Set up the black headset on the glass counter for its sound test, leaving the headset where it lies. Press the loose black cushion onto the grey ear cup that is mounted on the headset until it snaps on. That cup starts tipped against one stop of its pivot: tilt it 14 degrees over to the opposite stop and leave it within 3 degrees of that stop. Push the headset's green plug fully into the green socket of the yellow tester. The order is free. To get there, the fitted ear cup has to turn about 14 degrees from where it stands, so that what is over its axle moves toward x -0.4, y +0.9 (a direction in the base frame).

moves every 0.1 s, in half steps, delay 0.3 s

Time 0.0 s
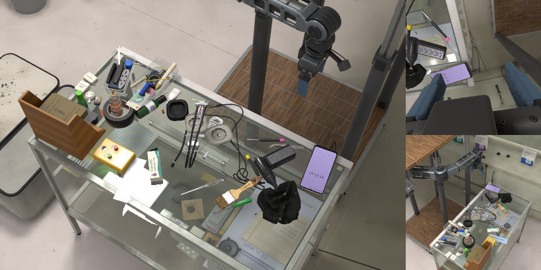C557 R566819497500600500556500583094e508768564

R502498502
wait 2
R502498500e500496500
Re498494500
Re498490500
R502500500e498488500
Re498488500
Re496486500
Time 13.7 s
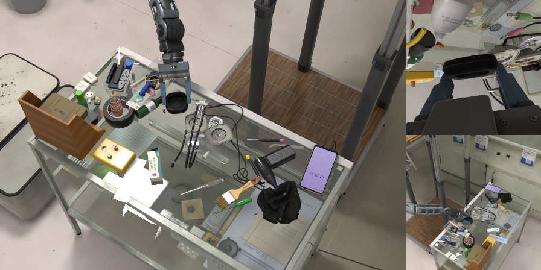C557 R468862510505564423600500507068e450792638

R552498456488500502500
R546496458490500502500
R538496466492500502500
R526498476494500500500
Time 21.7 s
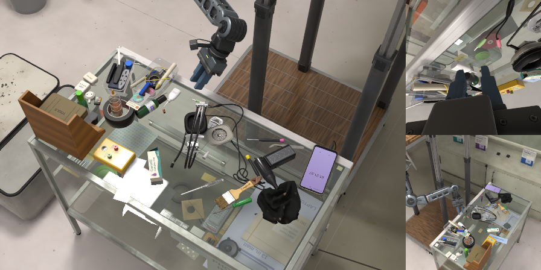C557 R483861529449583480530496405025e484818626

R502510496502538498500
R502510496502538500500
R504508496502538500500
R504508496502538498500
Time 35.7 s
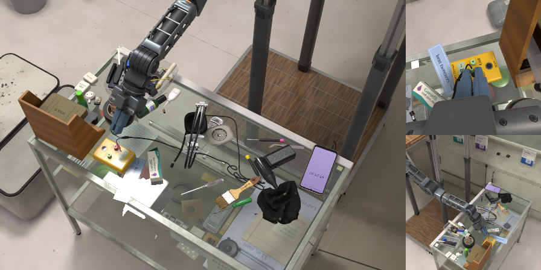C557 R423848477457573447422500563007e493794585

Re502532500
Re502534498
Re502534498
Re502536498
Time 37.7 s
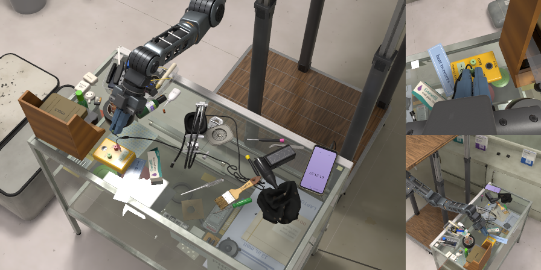C557 R423848477457573447422500563007e494828582

Re496522492
Re496522492
Re498522492
Re498520490
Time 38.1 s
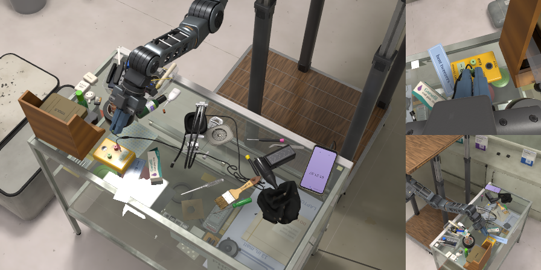C557 R423848477457573447422500563007e493835580

R504496500e496520490
Re496518492
Re496512494
Re496508496
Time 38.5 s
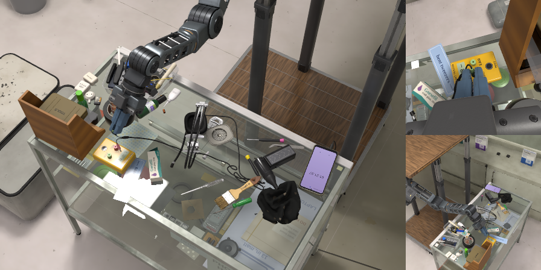C557 R423848477457573447422500563007e493839578

Re498508496
Re498508496
R502498500e498506496
Re498504498
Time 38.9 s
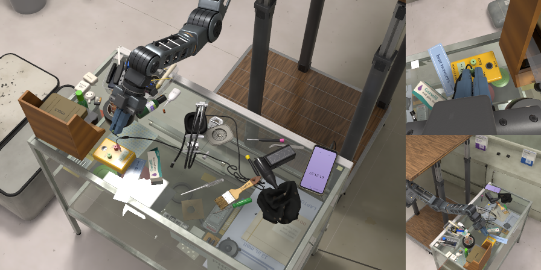C557 R423848477457573447422500563007e492842577

hold
hold
hold
R498500482
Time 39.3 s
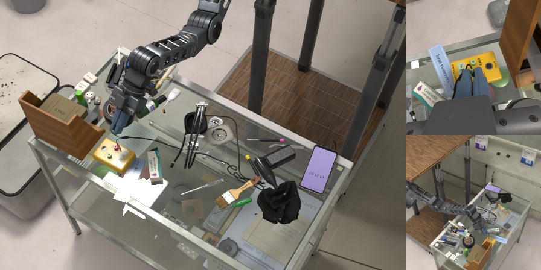C557 R423848477457573447422500563007e492843577

R492502464
R488506454500500498500
R490514456
R494522472
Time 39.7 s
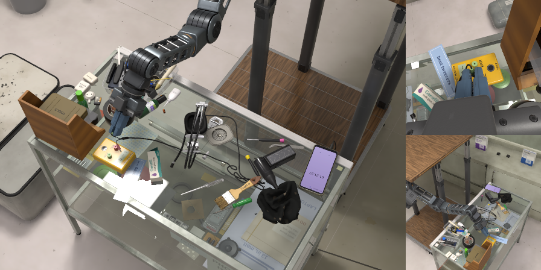C557 R422849473457573447422500563007e491838575

R498530492
R498532506
R496526512
R494520514
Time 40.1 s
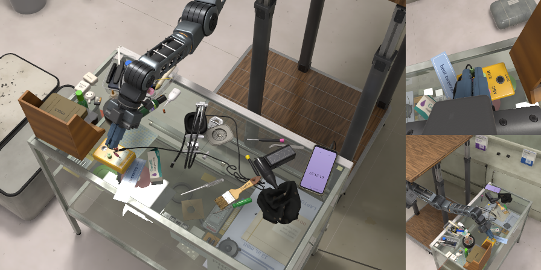C557 R420854467458574447422501563007e488830574

R496516512
R498506508
hold
hold
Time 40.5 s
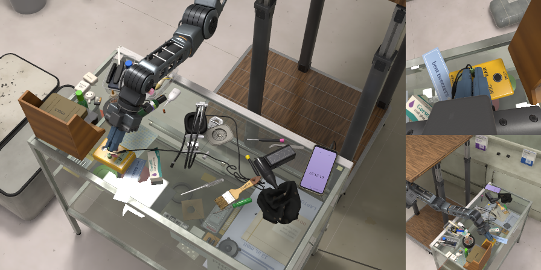C557 R418859469458574447422501563007e488836575

hold
hold
hold
hold
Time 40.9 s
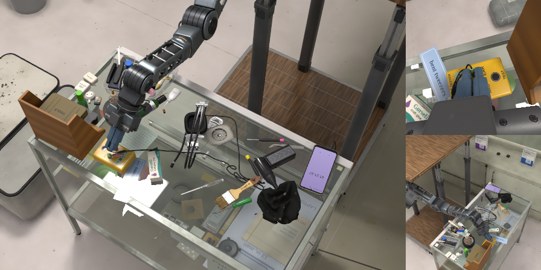C557 R418860469458574447422501563007e488836576

hold
hold
hold
hold
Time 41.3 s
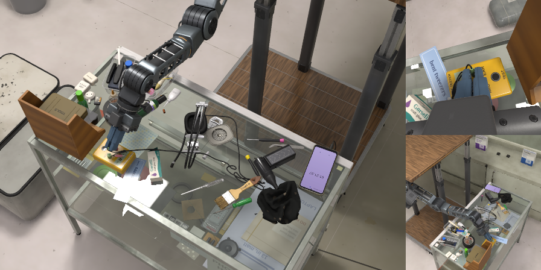C557 R418860469458574447422501563007e488836576

hold
hold
hold
R500498500
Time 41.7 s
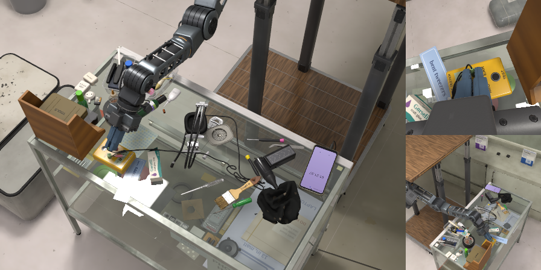C557 R418860469458574447422501563007e488836576

R498498498
R498498496
R498500494
R496500494
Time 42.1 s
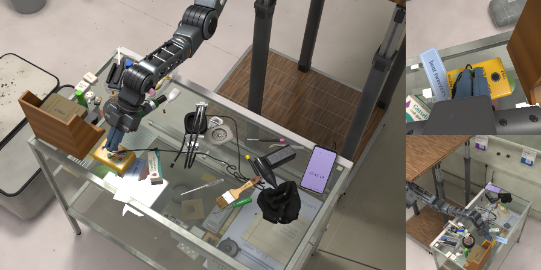C557 R418860469458574447422501563007e488836576

R496500494
R496500494
R498500496
R498500498
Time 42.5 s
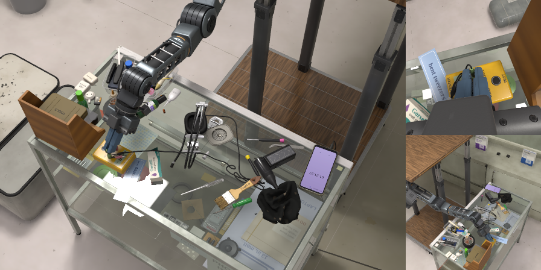C557 R416861468458574447422501563007e487832575

R498498498
hold
hold
hold
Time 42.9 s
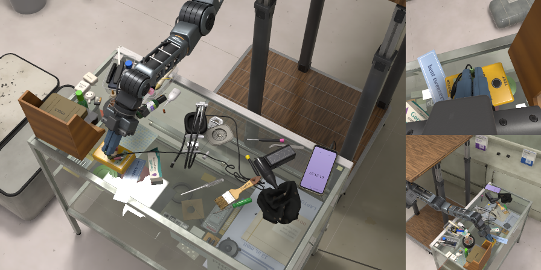C557 R416861467458574447422501563007e486830575

R502498500496500504500
R502498500492500506500
R504498502490500508500
R504498502488500510500
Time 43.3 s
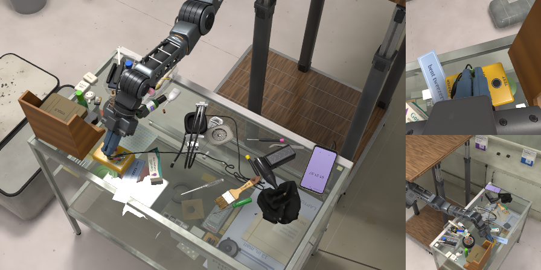C557 R415861467458573446422501563007e486831575

R504498502488500510500
R504500502488500510500
R504500502488500510500
R504500502488500510500
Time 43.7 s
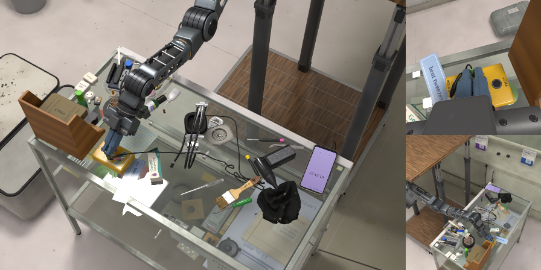C557 R416861467453565440422501562007e489842577

R504502502488500510500
R504502502488500508500
R504504502490500506500
R504504500494500506500
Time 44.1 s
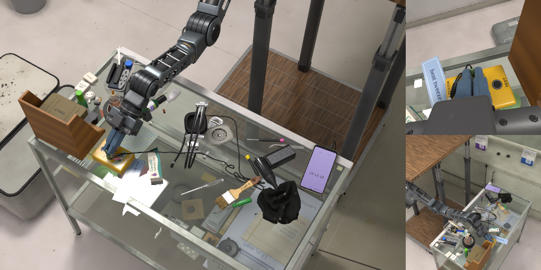C557 R416862467449556435422501562007e492850581

hold
R502504500500500500500
hold
hold
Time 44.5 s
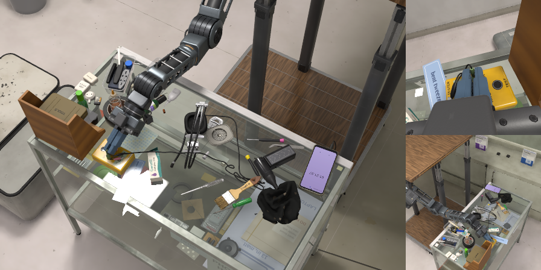C557 R416862468446549432422501563007e493855583

R502510500
R502518500
R502522500
R502524500
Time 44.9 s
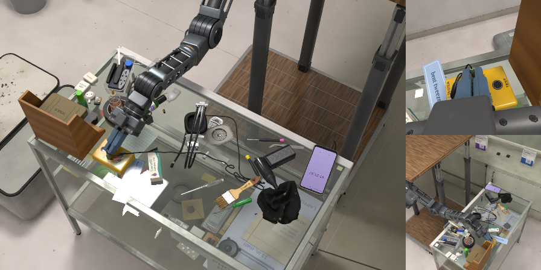C557 R416862468446549432422501562007e493855583

R502528500
R502532500
R502532500
hold
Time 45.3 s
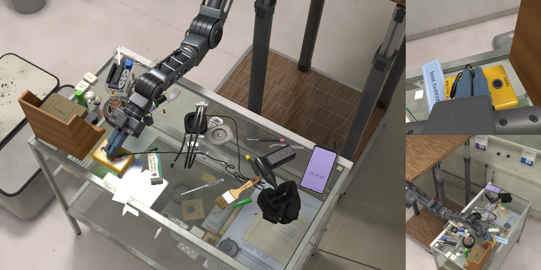C557 R416863467445548431422501563007e493856583

hold
hold
hold
hold
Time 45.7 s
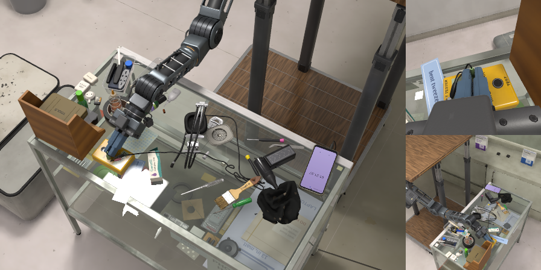C557 R416864467445547431422501562007e493856583

R502516502
R502508502
R502500502
R504494502
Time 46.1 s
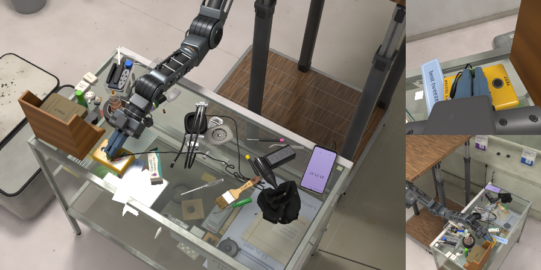C557 R416864467445547431422501562007e493856583

R504492502
hold
hold
hold
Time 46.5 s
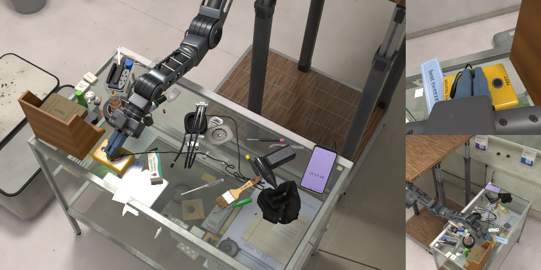C557 R416864467446550432422501562007e493855583

R500496500
R500498500500500500516
hold
hold
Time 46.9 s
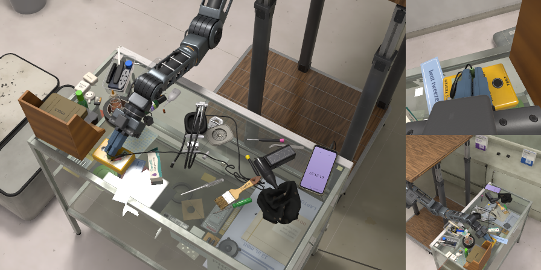C557 R416864467446550432422501562007e493855583

hold
hold
hold
hold
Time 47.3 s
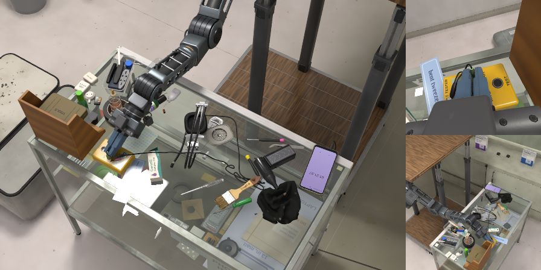C557 R416864467447550432422501562008e493855583

hold
R504496502
R512486514e514518502
R522472524
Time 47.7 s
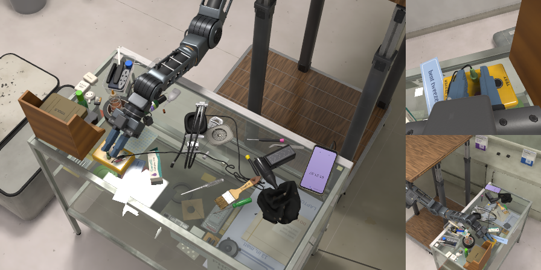C557 R416864467447550432422501562023e493855583

R528460532
R528450534
R524434528
R516418518
